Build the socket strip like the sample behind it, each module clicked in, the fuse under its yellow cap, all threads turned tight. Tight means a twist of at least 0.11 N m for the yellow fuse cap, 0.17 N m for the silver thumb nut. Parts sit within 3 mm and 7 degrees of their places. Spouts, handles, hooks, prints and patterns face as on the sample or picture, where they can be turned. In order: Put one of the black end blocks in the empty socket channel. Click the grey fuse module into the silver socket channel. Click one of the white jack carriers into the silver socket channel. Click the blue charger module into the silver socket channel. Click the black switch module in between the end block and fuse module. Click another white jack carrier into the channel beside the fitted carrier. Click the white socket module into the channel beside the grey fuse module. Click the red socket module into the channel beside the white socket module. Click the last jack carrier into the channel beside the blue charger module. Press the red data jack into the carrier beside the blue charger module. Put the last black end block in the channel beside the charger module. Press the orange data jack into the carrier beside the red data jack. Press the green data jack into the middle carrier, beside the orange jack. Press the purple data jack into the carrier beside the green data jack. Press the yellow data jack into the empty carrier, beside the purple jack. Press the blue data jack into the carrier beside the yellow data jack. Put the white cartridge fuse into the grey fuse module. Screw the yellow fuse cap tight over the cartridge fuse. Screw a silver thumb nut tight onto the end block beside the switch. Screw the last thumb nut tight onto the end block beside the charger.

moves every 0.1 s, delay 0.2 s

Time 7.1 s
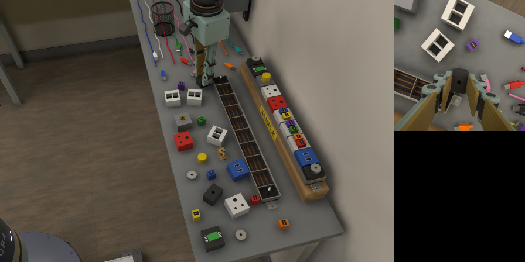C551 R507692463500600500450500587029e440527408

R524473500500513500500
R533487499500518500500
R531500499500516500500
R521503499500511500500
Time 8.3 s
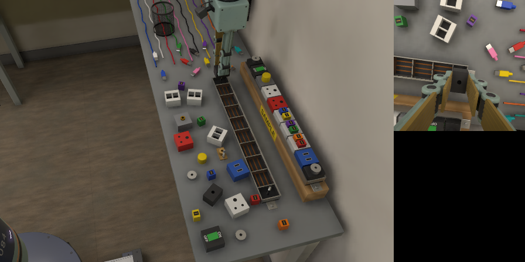C551 R520682463500600500475500597029e444528404

R500519500
R500518500
R500514500
R500509500
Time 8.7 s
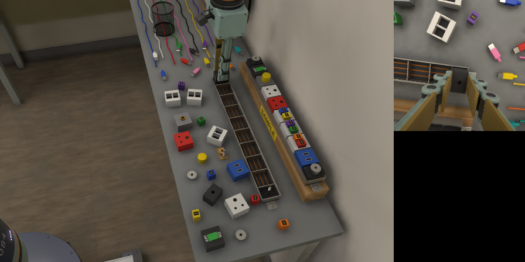C551 R520688463500600500475500597029e446530406

R501504500
R501502500
hold
hold
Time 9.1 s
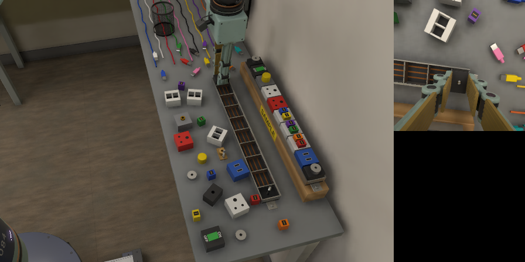C551 R520691463500600500475500597029e447532407

R500501500500500500510
R500501500500500500509
hold
hold
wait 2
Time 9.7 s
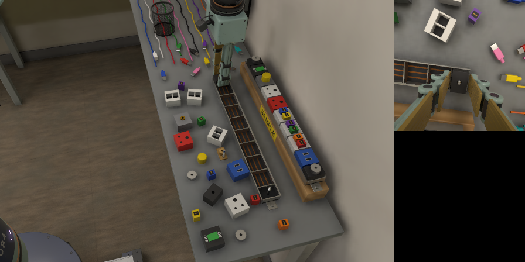C551 R520692463500600500475500597039e448532407

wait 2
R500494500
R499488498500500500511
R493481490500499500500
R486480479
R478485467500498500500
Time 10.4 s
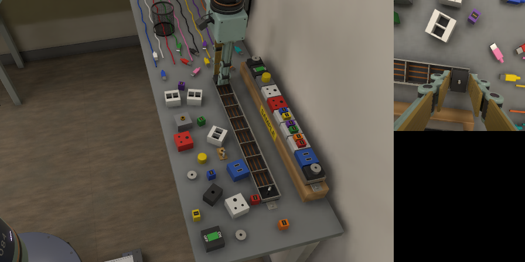C551 R520689462500600500475500597039e447531406

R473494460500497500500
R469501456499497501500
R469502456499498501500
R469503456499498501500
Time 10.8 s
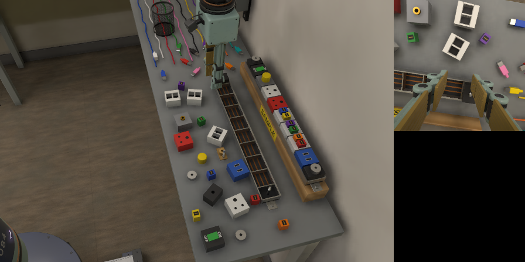C551 R512684451501600501472499596050e440521398

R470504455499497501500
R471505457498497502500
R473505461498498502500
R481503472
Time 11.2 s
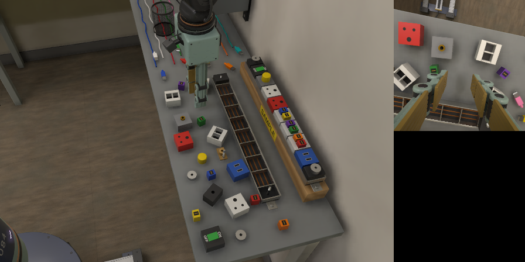C551 R501685435502600502469499595050e434511388

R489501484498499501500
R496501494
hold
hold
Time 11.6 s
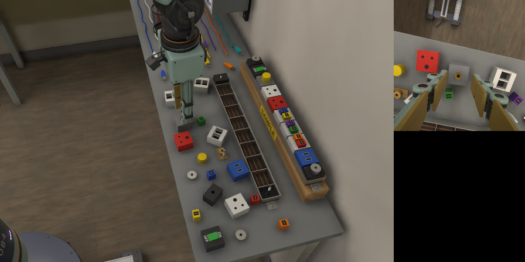C551 R491686420501600501467499594050e431507382

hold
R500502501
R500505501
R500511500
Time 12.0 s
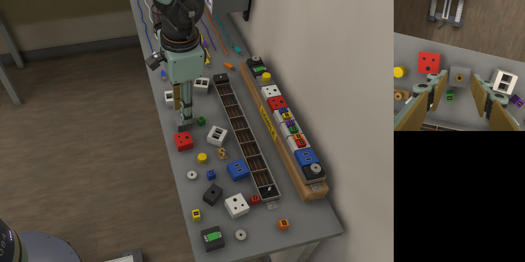C551 R491686420500600500466500594050e431507383

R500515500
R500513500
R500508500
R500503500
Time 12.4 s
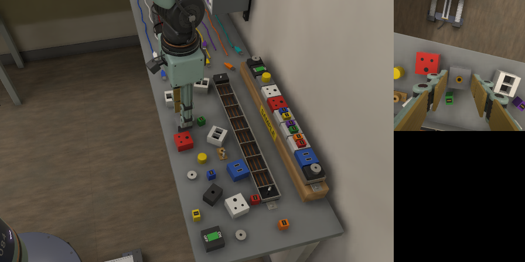C551 R491689420500600500466501594050e433509384

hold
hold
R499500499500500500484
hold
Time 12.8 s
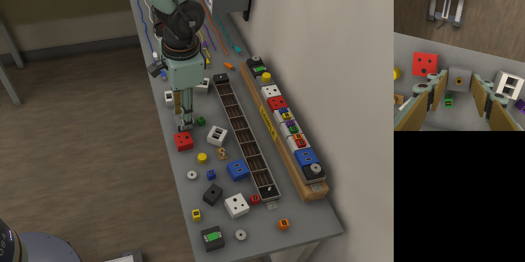C551 R491693420500600500466501594050e435510385

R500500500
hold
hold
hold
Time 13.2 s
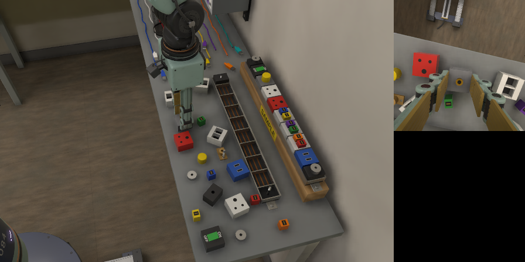C551 R491693420500600500466500594043e435510385

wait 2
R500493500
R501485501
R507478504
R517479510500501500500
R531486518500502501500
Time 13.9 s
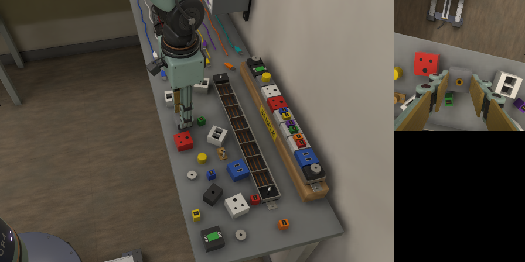C551 R491690420500600500466500594042e433509384

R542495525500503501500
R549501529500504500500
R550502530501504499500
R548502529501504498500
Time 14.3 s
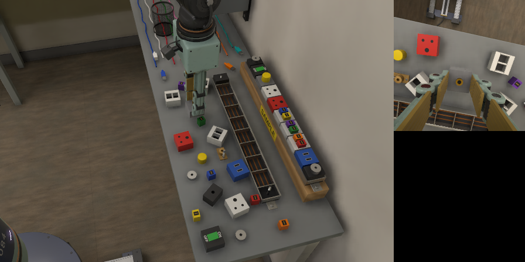C551 R502683426499600499469500595042e436511385

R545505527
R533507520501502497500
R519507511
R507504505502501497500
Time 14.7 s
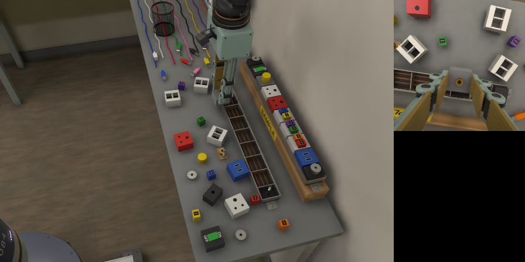C551 R521684438498600499473501596042e447523392

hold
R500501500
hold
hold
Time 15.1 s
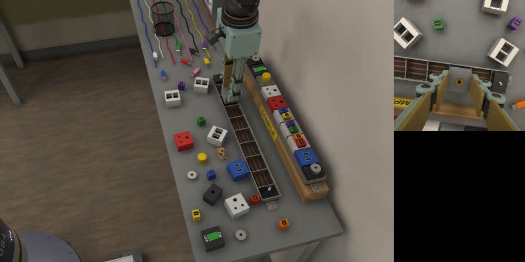C551 R526686441500600500475500597042e449526394

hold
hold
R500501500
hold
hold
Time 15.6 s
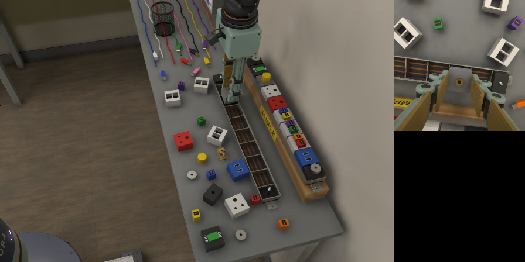C551 R526686441500600500475500597042e449526394

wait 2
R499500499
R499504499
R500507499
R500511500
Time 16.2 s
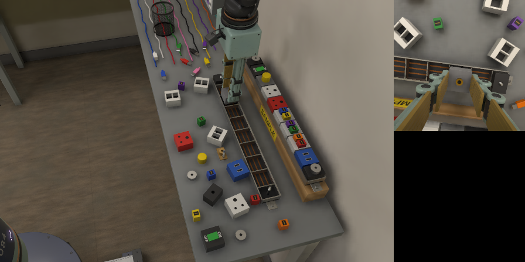C551 R526687441500600500475500597042e449526394

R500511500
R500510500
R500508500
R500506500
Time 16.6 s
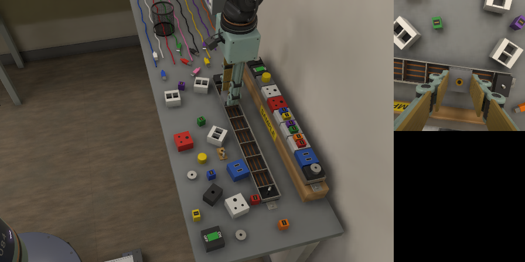C551 R526690441500600500475500597042e451528394

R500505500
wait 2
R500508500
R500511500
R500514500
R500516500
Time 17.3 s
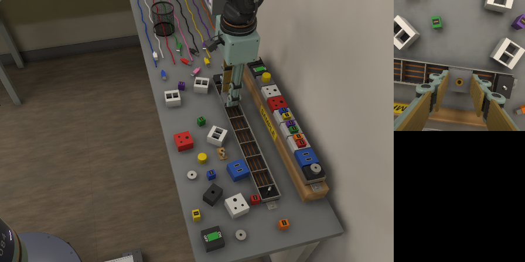C551 R526691441500600500475500597042e451528395

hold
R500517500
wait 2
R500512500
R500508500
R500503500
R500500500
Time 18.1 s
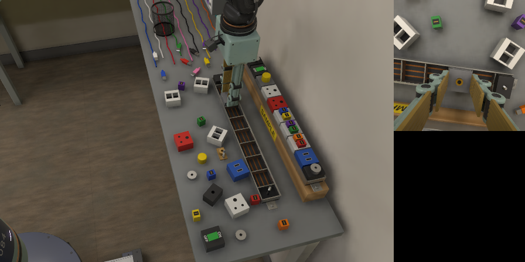C551 R526691441500600500475500597042e451528395

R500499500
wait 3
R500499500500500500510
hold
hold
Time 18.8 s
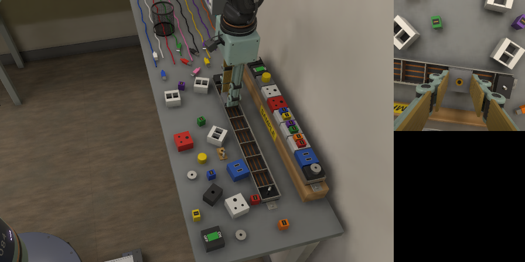C551 R526691441500600500475500597042e451528395

hold
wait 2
R500494500
R498489500500501500500
R489487502500504500500
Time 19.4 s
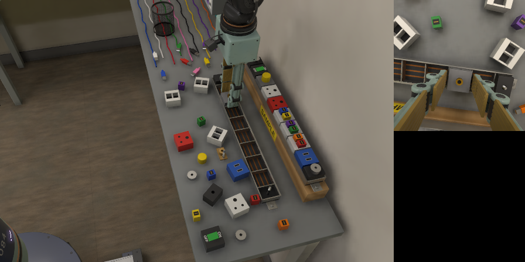C551 R526691441500600500475500597053e451528395

R478492504500508500500
R465496505500512500500
R457499506500516500500
R454502506500517501500
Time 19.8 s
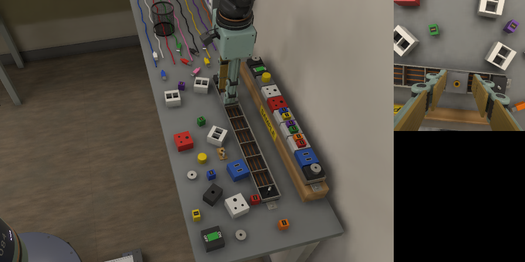C551 R522687442500600500480500598053e447524394

R458503506500515501500
R470503504500511501500
R482501503500506501500
R493501501500503502500
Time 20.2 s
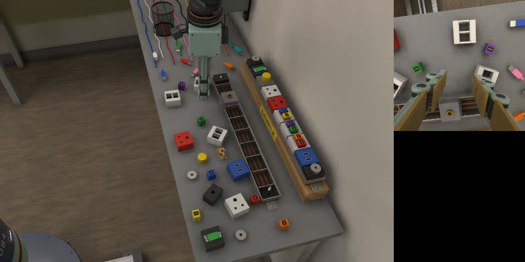C551 R504687444501600500503500600053e437517396

hold
hold
hold
R503500505
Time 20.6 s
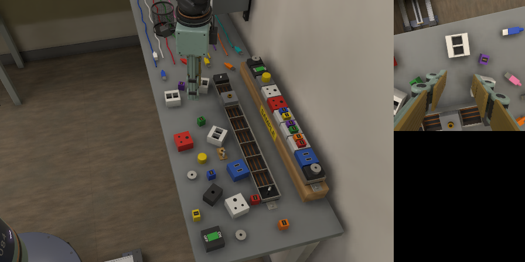C551 R499687445501600500509500600053e435516396

R505500512500501500500
R510501524500503500500
R513501532500504500500
R512501529500504500500
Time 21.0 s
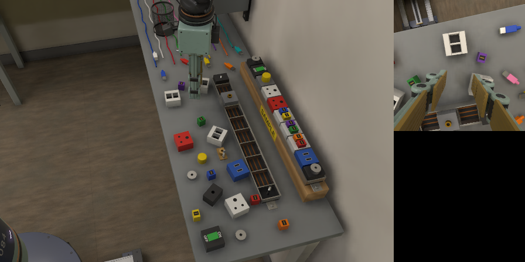C551 R500687446500600500509500600053e436517398

R507501518
R503499507
hold
R500500500
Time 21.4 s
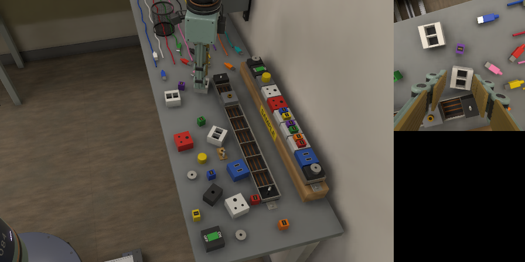C551 R505688457500600499514501599053e438522404

hold
hold
R500502500
R500504500500501500500
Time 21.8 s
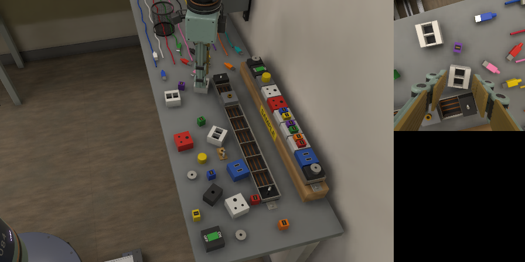C551 R505688458500600500514500599053e438522404

R500509500
R500512500
R500511500
R500506500
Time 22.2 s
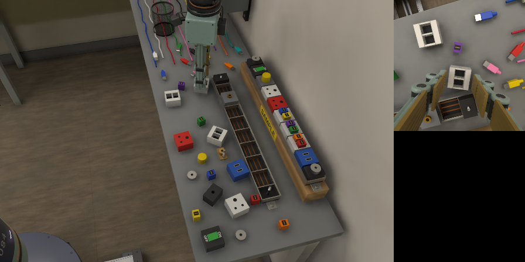C551 R505690458500600500515500599053e439523404

R500502500
hold
hold
R500500500500500500480
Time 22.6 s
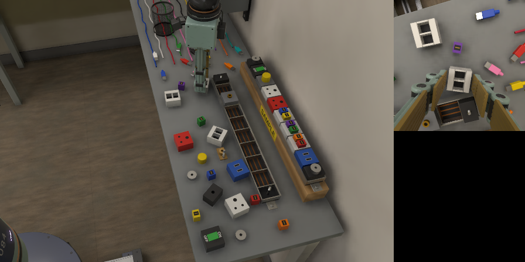C551 R505693458500600500515500599053e440525405

hold
hold
hold
hold
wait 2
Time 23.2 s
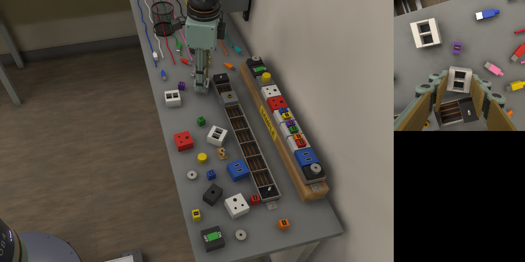C551 R505693458500600500515500599043e440525405

hold
R500493499
R502485496500502500500
R507472486500507500500
R514467474500514500500
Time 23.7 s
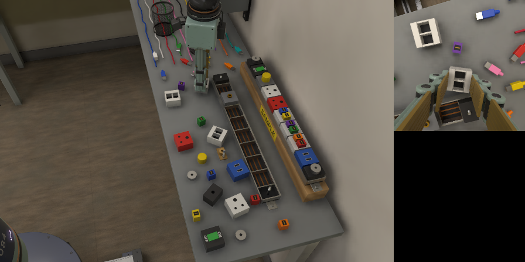C551 R505692458500600500515500599042e440524405

R521474460500521501500
R526488451500525501500
R528499446499527501500
R527500446499528500500
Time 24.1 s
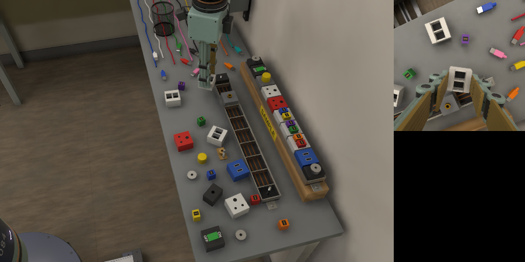C551 R510680448501600501533499594042e438518396

R527500447499528499500
R527500446498528499500
R528502446498528500500
R528504447498528500500
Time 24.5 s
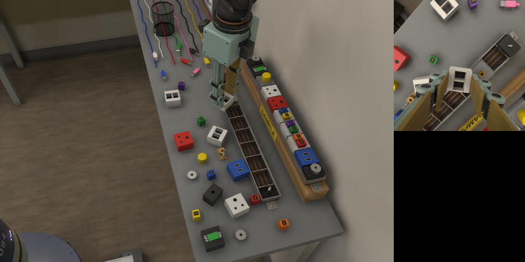C551 R522680427499600501567499574042e445517383

R527511448499527499500
R524516453499524499500
R518516466498517499500
R511511481498510499500
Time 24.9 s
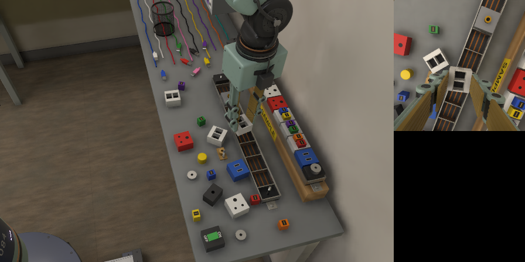C551 R533682405499600501591500542042e452518372

R504504493
R501502499499501499500
R500500501
hold
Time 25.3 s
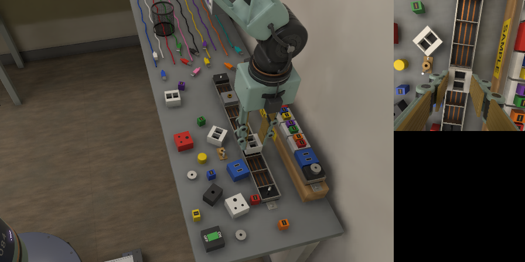C551 R538686395499600501597500525042e457521367

hold
hold
R499501500
R499504499
R500508499
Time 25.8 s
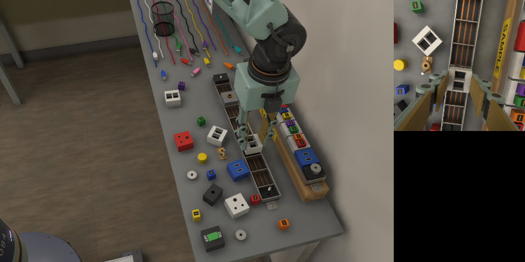C551 R538686395500600500597500525042e457521367

R500511500
R500512500
R500512500
R500513500
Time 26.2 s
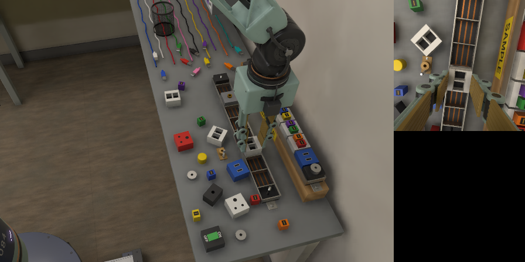C551 R538689395500600500597500525042e458522368

R500514500
R500516500
R500517500
hold
